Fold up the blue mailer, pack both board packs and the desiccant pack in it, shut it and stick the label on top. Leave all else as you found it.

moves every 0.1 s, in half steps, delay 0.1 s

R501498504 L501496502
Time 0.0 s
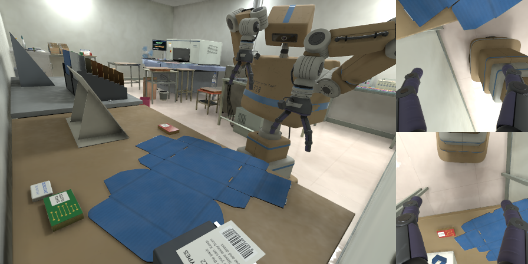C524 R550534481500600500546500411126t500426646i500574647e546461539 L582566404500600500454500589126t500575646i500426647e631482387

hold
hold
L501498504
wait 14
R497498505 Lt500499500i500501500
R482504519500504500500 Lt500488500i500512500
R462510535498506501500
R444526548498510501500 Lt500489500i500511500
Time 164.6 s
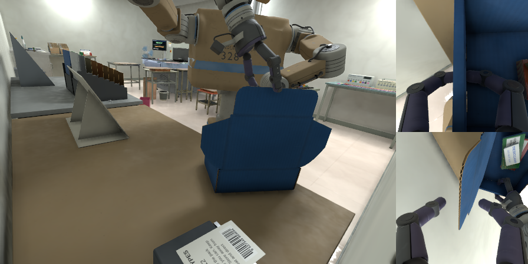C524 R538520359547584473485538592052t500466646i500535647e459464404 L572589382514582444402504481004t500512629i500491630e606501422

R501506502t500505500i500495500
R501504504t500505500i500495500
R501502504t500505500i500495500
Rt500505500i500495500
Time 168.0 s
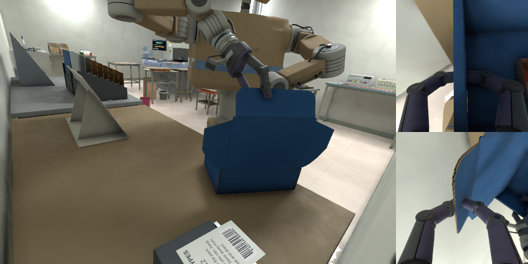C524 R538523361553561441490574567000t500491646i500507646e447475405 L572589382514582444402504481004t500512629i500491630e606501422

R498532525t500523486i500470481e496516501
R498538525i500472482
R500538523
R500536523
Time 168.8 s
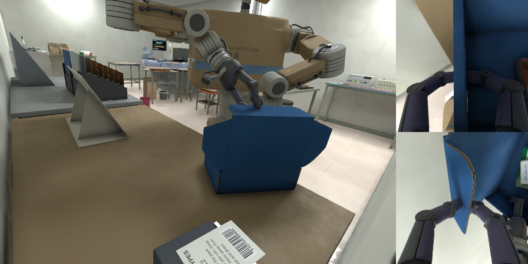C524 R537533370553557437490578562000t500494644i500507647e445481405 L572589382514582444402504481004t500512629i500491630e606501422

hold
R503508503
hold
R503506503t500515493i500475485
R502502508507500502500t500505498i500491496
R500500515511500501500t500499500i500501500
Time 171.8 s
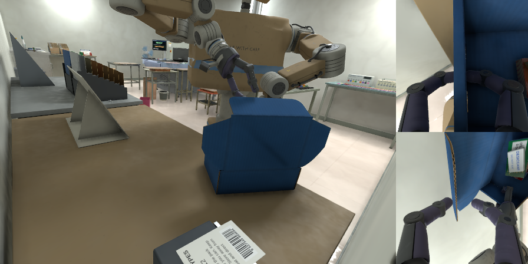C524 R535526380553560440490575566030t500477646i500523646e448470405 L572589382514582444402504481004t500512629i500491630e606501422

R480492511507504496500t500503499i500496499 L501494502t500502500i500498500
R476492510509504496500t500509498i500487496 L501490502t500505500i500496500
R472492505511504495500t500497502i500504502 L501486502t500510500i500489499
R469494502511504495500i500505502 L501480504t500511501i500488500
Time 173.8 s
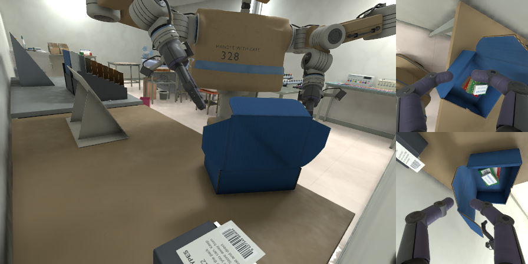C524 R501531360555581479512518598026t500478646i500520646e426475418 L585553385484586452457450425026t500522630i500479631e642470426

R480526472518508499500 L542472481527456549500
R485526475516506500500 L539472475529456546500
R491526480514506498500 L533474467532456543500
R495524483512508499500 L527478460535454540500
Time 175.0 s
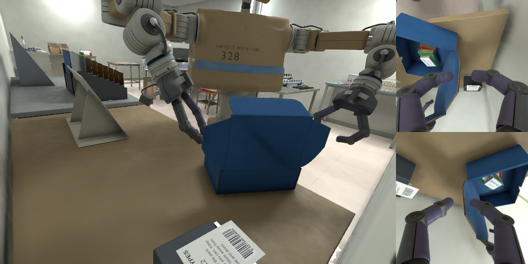C524 R503547352554584493523494597026t500478646i500520646e441479407 L588550367452584473556506418026t500522630i500479631e653481431

R514502507 L490504501
hold
hold
hold
hold
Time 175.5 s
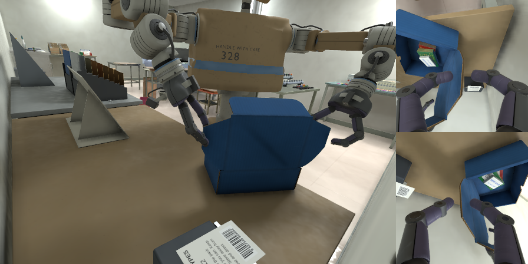C524 R506548352554584493523494597026t500478646i500520646e442481407 L586551366452584473556506418026t500522630i500479631e651482430

hold
L503496503
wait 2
L501498504
hold
R501498504t500505500i500495500 Lt500495500i500505500
R503502505 L494502502
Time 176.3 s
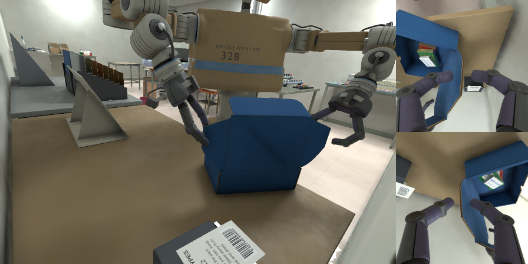C524 R506548352554584493523494597025t500478646i500520646e442481407 L586551367452584473556506418026t500522630i500479631e651482430

R508504506 L488504501i500505500
R510502506t500505500i500495500 L488504501t500497500i500505500
R507498504i500495500 L492498502i500505500
R505498505t500505500i500495500 L495496503t500497500i500505500
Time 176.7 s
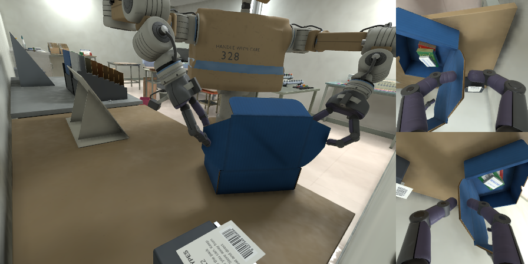C524 R507549353554584493523494597013t500485646i500515647e442481407 L584552366452584474556506418014t500516630i500485631e650483429

R505498505t500505500i500495500 L497496503t500497500i500505500
Rt500505500i500495500 Lt500496500i500505500
R503496503t500505500i500495500 L499498502t500496500i500505500
Rt500499500i500498500 Lt500496500i500505500
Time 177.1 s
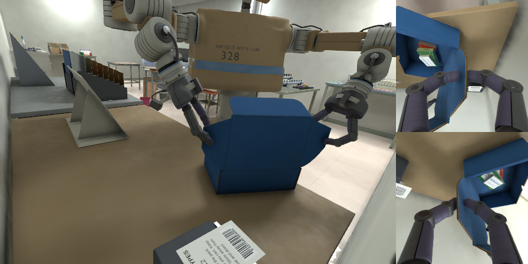C524 R508549353554584493523494597003t500490646i500510647e443481406 L584552366452584473556506418005t500512630i500491631e649483429

Rt500507497i500489495 Lt500501499i500501499
Rt500515492i500478488 Lt500496497i500508495
Rt500522488i500471482 Lt500491494i500514490
Lt500488492i500519486
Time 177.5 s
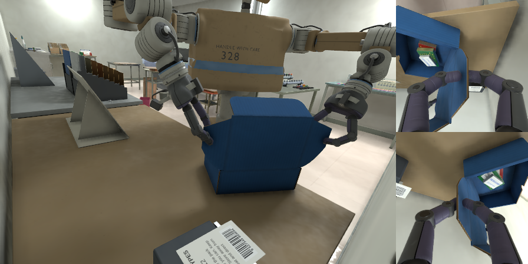C524 R508549353554584493523494597000t500492646i500507646e443481406 L583552366452584474556506418003t500512630i500492631e649483429

hold
Lt500489493i500519487
Ri500472483 L503496503500500500500
hold
R497494505 Li500519486
hold
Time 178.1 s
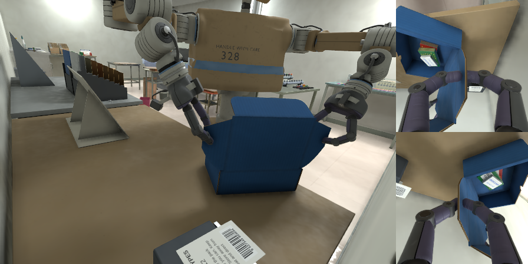C524 R508549353554584493523494597000t500493645i500507646e443481406 L583552366452584474556506417000t500510629i500493631e649483429

R499496502
hold
hold
hold
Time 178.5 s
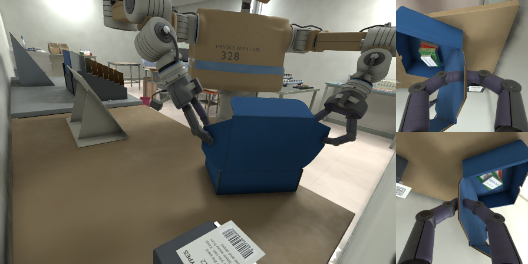C524 R508549353554584493523494597000t500493645i500507646e443481406 L583552366452584474556506417000t500510629i500493631e649483429

R501496512504516499500 L499496504503488503500
R504498522507532496500e472510513 L494496510506476507500e506504500
R506498531509538494500 L489496520506466509500
R510498539510538491500 L482498527507462511500
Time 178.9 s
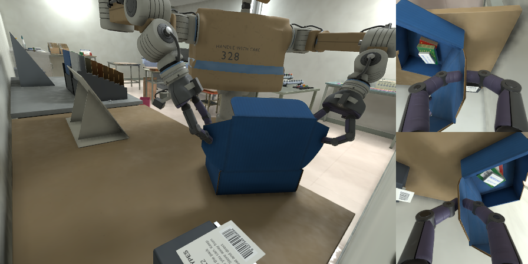C524 R508549355554583487537490593000t500493645i500506646e439482408 L583552367453583471564510424000t500510629i500493631e650483429

R517498541510540491500 L475498531505460513500
R521500540510540489500 L469500533505460513500
R527504539507540488500 L466502527504460514500
R532504537505538486500 L463504524502460514500
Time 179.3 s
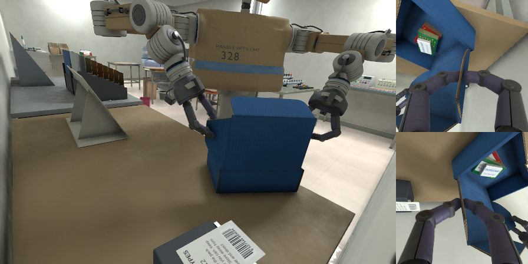C524 R510549362554581479558483580000t500493645i500506646e431486413 L578552372455581462580517443000t500509629i500494630e653487431

R538506534502538485500 L458504519500462515500
R538508525498536486500 L456506514495466514500
R535510522491528490500 L460508513488474509500
R526512520484516494500t500517492i500471482 L468510512482484503500
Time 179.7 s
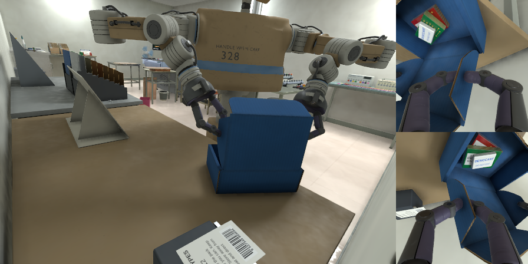C524 R517550368553576462577475558000t500494644i500508647e429491416 L571554375462576447592525470001t500511628i500493631e650492430

R517518525478512495500 L478516518480488501500t500489496i500520484e481526497
R511524528476512496500 L483520523476488502500
R508530531476512496500i500469480 L486524526474488503500
R506532530476510496500 L489528528474488505500i500521482
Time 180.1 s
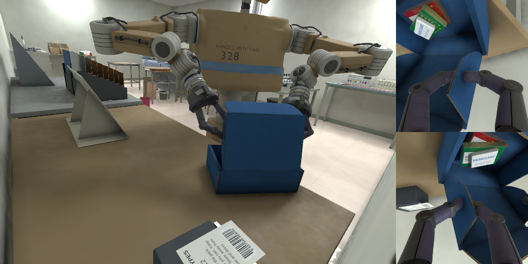C524 R518554373550567445583481552000t500494644i500508647e428498418 L567557378468566432595522477002t500511628i500492632e647498429

R503536526479508497500e489562538 L491532527479490506500
R500536523483508498500 L496532524483490505500
R497522513489506499500 L500518515
hold
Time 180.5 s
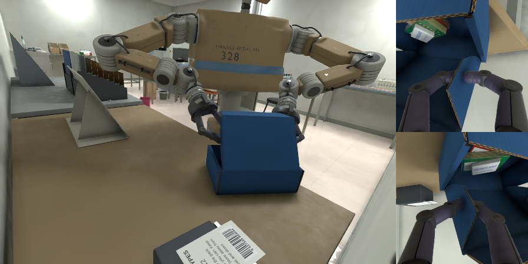C524 R518560377547558433587485548000t500495644i500508647e425510425 L567563382473555421596522483001t500510628i500492632e646505430

Rt500515493 L499500502498502501500
Lt500491497i500521481
hold
hold
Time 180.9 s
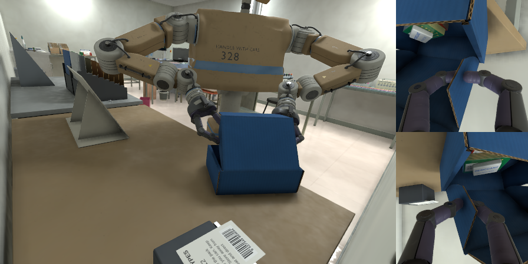C524 R517560377546557432587485547000t500495644i500508647e425512427 L567563382474554420596522483001t500510628i500493632e644503429

R501500504501500502500t500511495i500475486
R500496506501504502500t500504498i500491496
R501496510502502501500t500499500i500501500
R504496514504498501500t500497500i500503500
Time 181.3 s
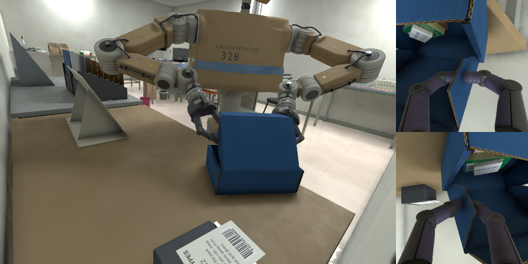C524 R517560377545557431588486545000t500494644i500508647e425513427 L567563382474554420596522483000t500510628i500493632e644503429

R499494519505490503500t500496500i500505500 L495500505
R494492526508482506500t500483500i500518499
R485488531511472512500t500475500i500525499
R475486531513462517500t500471499
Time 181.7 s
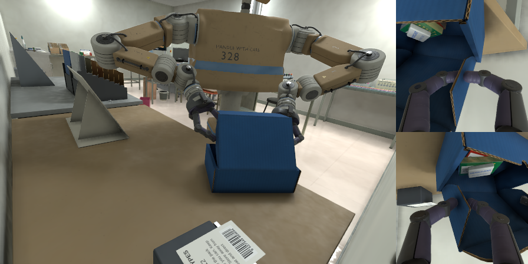C524 R516559382549561438584486552021t500480646i500518647e423508427 L567563382474554420596522483000t500510628i500494631e644503429

R462478522510450524500i500512500
R456466514508442529500t500496500
R460446504510446530500t500505501
R472432497514454529500 Lt500491498i500521481
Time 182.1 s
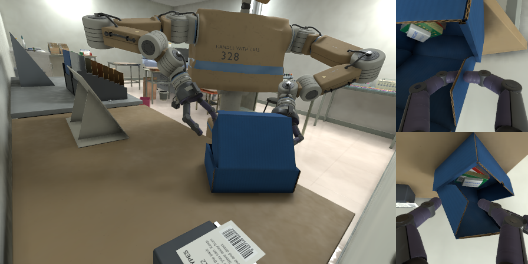C524 R508554386555574461562495578058t500460645i500534647e417494428 L567563382474554420596521483000t500510628i500494631e644503429

R503424481520454530500
R533420469527450532500e600420402
R563430465534446526500e636412394
R581450469536444518500e661412411
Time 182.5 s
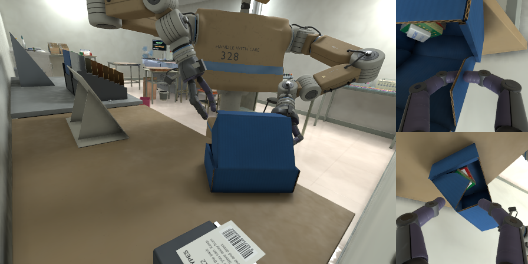C524 R510539382546588491533492594054t500464646i500535647e427480416 L567563382474554420596521483000t500509629i500493631e644503429

R588472471533446506500e668432431
R585492476524452498500e668458454
R568512491515462494500e636482475
R544524503507472494500e586502488
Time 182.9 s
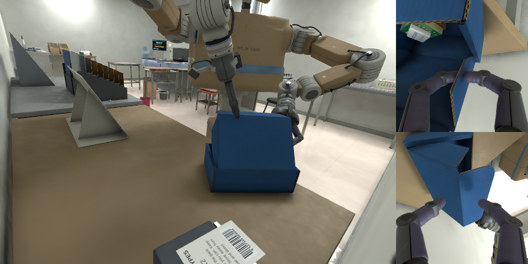C524 R525535378540588525501473596054t500464646i500535647e461466402 L567563382473554420596521483000t500509629i500493631e644503429

R520518507
R503504503499496498500
hold
Lt500492498i500521480
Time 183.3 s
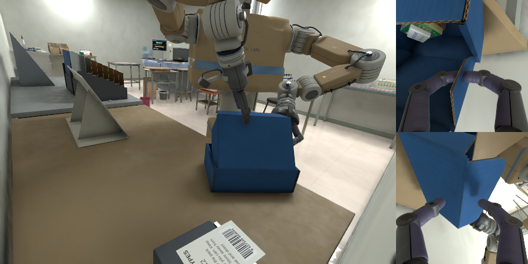C524 R531539378538586533487470594054t500464646i500535647e472466401 L567563382473554420596521482000t500510629i500493631e644503429

hold
hold
R499500504
R499502504
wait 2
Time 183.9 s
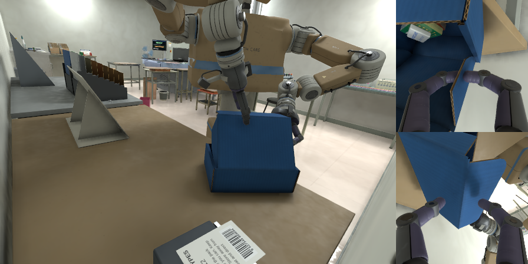C524 R531539378538586533487470594054t500464646i500535647e472466401 L567563382473554420596521482000t500510629i500493631e644503429

hold
R496512517500504500500 L501498504500510500500t500496499i500512490
R495524528500508500500 L503498505499516498500t500500499i500501500
R496518524498508501500 L503498510502514499500t500502500i500498500
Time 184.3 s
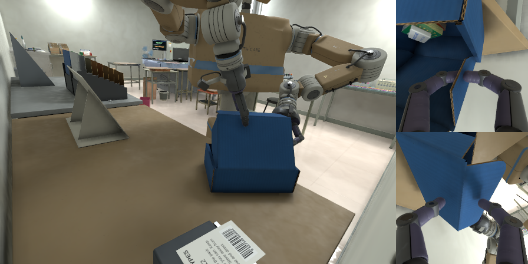C524 R531541380539586532489470595054t500464646i500535647e470467401 L567563382471554421595521479000t500510629i500493631e645502429

L499496513504510501500t500504500i500496499
R500498506498500501500 L500494523506512498500t500510501i500487499
R499498504498500499500 L503492528507518496500t500514502i500486499
R499500502496500499500 L511490534510528491500t500508501i500490500
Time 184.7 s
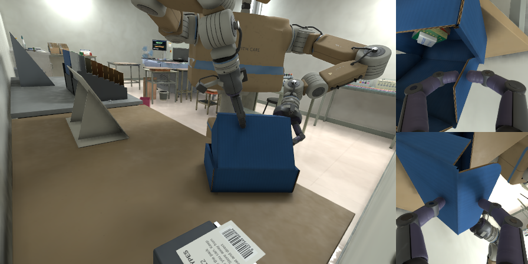C524 R531543382539587530492471595054t500464646i500535647e465469401 L567562386464557426593521471014t500517629i500486631e648500430

R499502504494500500500 L520486536511536485500t500502500e538442511
R499508511485500500500 L532480535509550479500e542420518
R498516517477500500500 L542472528508556475500e548410525
R498522517473500499500i500500499 L548468525506538482500e548436533
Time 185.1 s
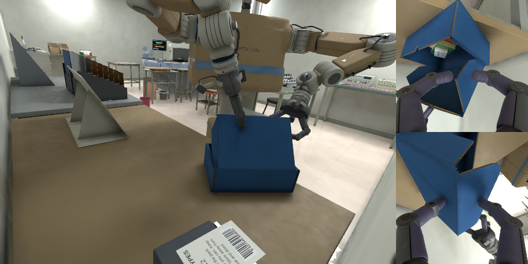C524 R530544383540589523492479597054t500464646i500535647e461470402 L572560393451566443583513445026t500522630i500479631e656489434

R497524513472500497500t500501500 L549468520e544462536
R498526509477500498500 L548470517
R500530506481500499500i500499500 L548470517
R501534502483500498500 L541474514
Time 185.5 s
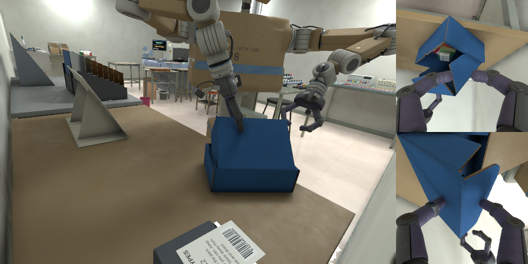C524 R530550384541591507491497600055t500465646i500537646e453473403 L582554398449570450577510437026t500522630i500479631e666479442

R500534500485500498500t500501500 L532480512
R498534501487500499500t500504500i500493500 L517490508
R497532503485500500500t500506499i500489499
R498532507484500500500t500505499 L498498501
